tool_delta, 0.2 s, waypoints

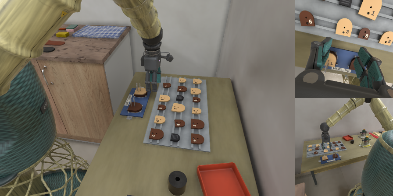R 9 493 746, 1 100 0, -26 0 -97, 65. Base. Camera 591, -2 61 79, 100 4 0

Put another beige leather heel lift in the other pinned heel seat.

R546517509500500503500 B500500500
